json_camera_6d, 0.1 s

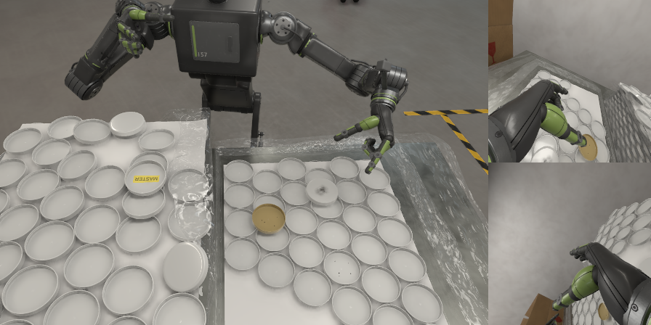R -215 -315 822, 83 30 -46, -54 64 -55, 96, tips 15 -12 123, 21 106 124, 4 106 125, -13 107 122, -28 104 102. L 263 -23 839, -77 63 11, -48 -69 53, 69, tips 15 10 124, 15 -104 124, 6 -43 74, -10 -40 66, -22 -39 59. Camera 880, 1 -67 -74
{"right": {"position": [-0.215, -0.315, 0.822], "rotation": [-0.130, -0.706, -0.696, -0.538, 0.640, -0.548], "gripper": 0.096, "thumb": [0.015, -0.012, 0.123], "index": [0.021, 0.106, 0.124], "middle": [0.004, 0.106, 0.125], "ring": [-0.013, 0.107, 0.122], "little": [-0.028, 0.104, 0.102]}, "left": {"position": [0.263, -0.023, 0.839], "rotation": [-0.412, -0.357, -0.838, -0.484, -0.694, 0.533], "gripper": 0.069, "thumb": [0.015, 0.010, 0.124], "index": [0.015, -0.104, 0.124], "middle": [0.006, -0.043, 0.074], "ring": [-0.010, -0.040, 0.066], "little": [-0.022, -0.039, 0.059]}}

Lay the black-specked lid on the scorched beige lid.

{"right": {"position": [-0.215, -0.314, 0.822], "rotation": [-0.131, -0.707, -0.695, -0.537, 0.640, -0.550], "gripper": 0.096, "thumb": [0.015, -0.012, 0.123], "index": [0.021, 0.106, 0.124], "middle": [0.004, 0.106, 0.125], "ring": [-0.013, 0.107, 0.122], "little": [-0.028, 0.104, 0.102]}, "left": {"position": [0.264, 0.033, 0.840], "rotation": [-0.514, -0.259, -0.818, -0.507, -0.678, 0.533], "gripper": 0.068, "thumb": [0.015, 0.010, 0.123], "index": [0.015, -0.104, 0.124], "middle": [0.006, -0.044, 0.075], "ring": [-0.010, -0.039, 0.065], "little": [-0.022, -0.039, 0.059]}}
